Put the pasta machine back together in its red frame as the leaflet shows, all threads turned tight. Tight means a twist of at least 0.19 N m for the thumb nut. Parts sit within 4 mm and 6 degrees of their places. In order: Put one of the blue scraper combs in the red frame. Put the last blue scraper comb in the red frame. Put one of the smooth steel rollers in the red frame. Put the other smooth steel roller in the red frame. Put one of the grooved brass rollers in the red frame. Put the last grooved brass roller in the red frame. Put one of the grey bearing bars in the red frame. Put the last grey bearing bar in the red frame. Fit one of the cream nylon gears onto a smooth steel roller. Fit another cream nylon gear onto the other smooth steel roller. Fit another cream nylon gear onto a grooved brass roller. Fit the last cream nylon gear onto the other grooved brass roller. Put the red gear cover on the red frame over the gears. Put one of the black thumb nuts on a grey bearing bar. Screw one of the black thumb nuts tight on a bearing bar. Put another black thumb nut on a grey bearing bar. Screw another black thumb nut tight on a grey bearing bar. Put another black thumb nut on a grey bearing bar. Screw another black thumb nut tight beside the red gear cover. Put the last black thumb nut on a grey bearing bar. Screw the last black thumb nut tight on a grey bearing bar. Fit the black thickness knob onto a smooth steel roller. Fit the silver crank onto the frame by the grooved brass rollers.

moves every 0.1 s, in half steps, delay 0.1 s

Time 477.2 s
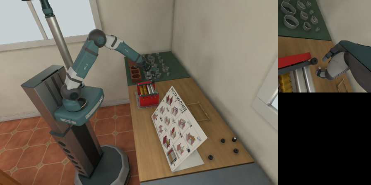C539 R516675511509599491573500568018t515524624i515570625m506543574e438567457

R486500393497512497500
R486500390497512497500
R487500389494512497500
R484500389494512497500
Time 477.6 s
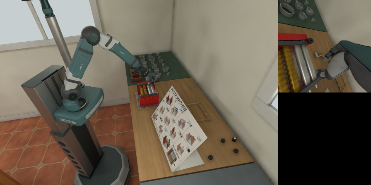C539 R513674489510599489579499562018t515524624i515570625m506543574e433560447

R477500390494512497500
R467500392494512497500
R459500395494512497500
R455500399494512497500
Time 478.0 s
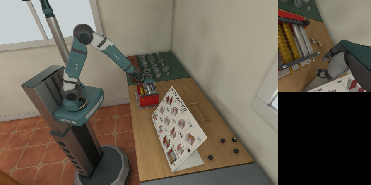C539 R507674467512598485584499555018t515524624i515570625m506543574e428554438

R452500400494512497500
R453500401494514497500
R458500411496514499500
R465502426494512500500
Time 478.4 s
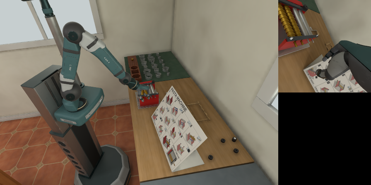C539 R497674447512597481588498547018t515524624i515570625m506543574e420550431

R480502454
R495500479
hold
hold
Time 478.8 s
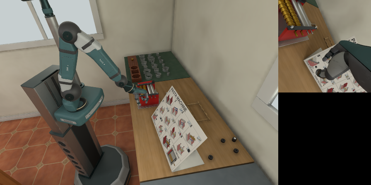C539 R494674439512597478590499543018t515524624i515570625m506543574e416549428

hold
hold
R500500500
R499502501
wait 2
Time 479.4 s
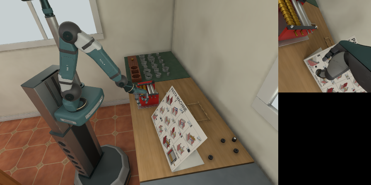C539 R494675439511597478590499543018t515524624i515570625m506543574e417549428

hold
B502500504
B510500513
B522500526
B534501539
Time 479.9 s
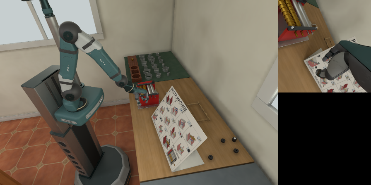C539 R495674440512597478589499545018t515524624i515570625m506543574e418549428

R506502500 B543502551
B551503561
R500500503 B558504568
B564504574
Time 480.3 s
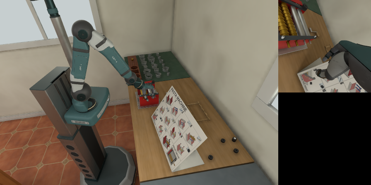C539 R509674453515597480582499557018t515524624i515570625m506543574e434549430

B566504576
B566505577
B565505577
B560504570
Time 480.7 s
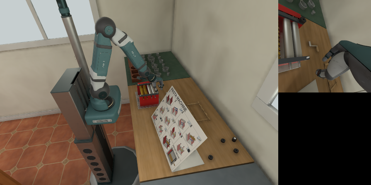C539 R527675476519597484567499574018t515524624i515570625m506543574e460549437

B554503562
B547503554
B538502544
B527501530
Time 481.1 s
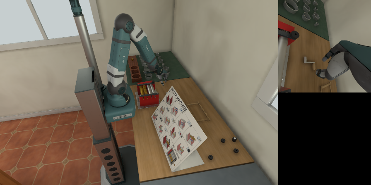C539 R538675499521597488552499585018t515524624i515570625m506543574e479549447

R498498498 B515501516
R497498496
R497498496
hold
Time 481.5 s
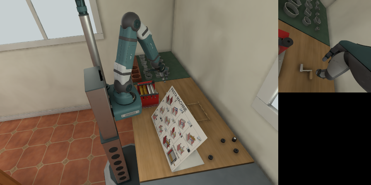C539 R541675506522597489547499588018t515524624i515570625m506543574e485549452

hold
hold
hold
R524500489500506500500t500495500i500505500 B500500500
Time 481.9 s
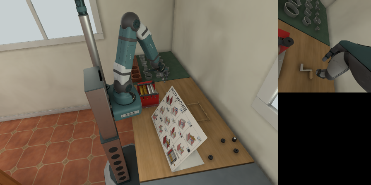C539 R541675506522597489547499588018t515524624i515570625m506543574e485549451

R555500478500514500500
R580500469500520500500
R592500460500522500500i500501500
R596500450500524500500
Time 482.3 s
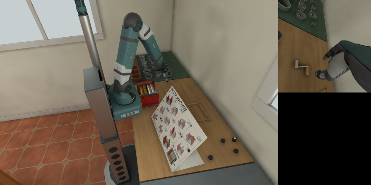C539 R551675502521597487555499584025t515519624i515575625m506543575e489550452

R597500441500524500500
R591502430500524498500
R580506418500526498500
R568508406500526498500
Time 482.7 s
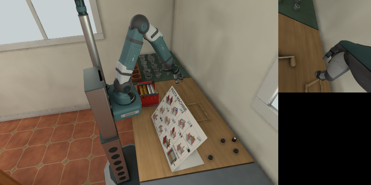C539 R570675491518597484568500573025t515519624i515575625m506543575e497552451

R554510398500526498500
R547512394500526498500
R541514391498526500500
R534514388498526500500
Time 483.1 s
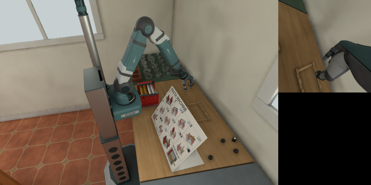C539 R582677472515597481581499559025t515519624i515575625m506543575e504554446

R530514387500526498500
R523514384500526498500
R519514383498526500500
R513512384498524500500
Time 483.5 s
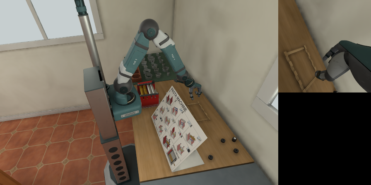C539 R588680450511597479590499543025t515519624i515575625m506543575e508556439

R509514384498524498500
R516516387498524498500
R528518389498522498500
R544524398496516499500
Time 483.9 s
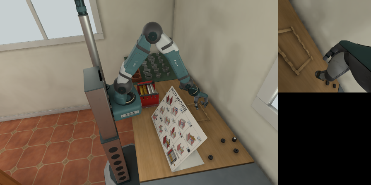C539 R591683427507597476596499526025t515519624i515575625m506543575e512558431

R558528408494510499500
R567530412492506499500
R569530414491504498500
R565528413491506498500
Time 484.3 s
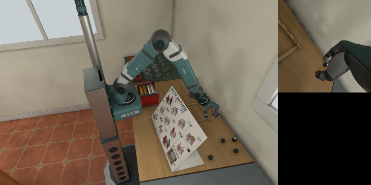C539 R602689408505596472598500518025t515519624i515575625m506543575e521566423

R561528411493506497500
R556528408494506499500
R554528407492506499500
R550526407492504499500
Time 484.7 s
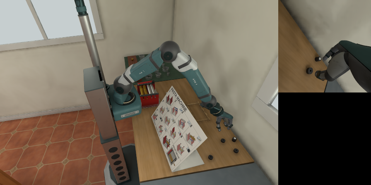C539 R615695390504595468599500513025t515519624i515575625m506543575e530577415

R545526414493504497500
R537522428493504497500
R528516444496502499500
R517508468
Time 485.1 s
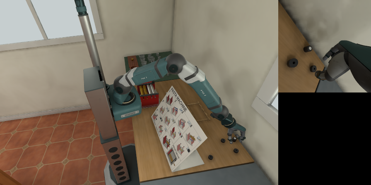C539 R625700373503593464599501510025t515519624i515575625m506543575e536588407

R506502489
hold
hold
R494524499500500498500
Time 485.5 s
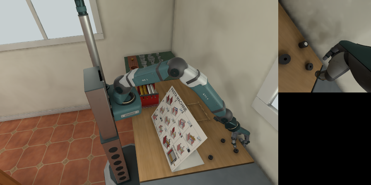C539 R627701368503593462600501510025t515519624i515575625m506543575e537591405

R489548498
R491552498
R496540499
R498530500
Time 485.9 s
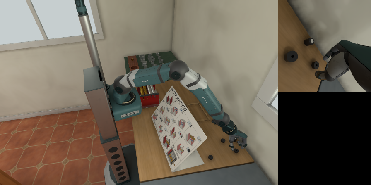C539 R626708368503592462600500509025t515519624i515575625m506543575e539595404

R500522500
R500512500
R500506500500500500500
hold
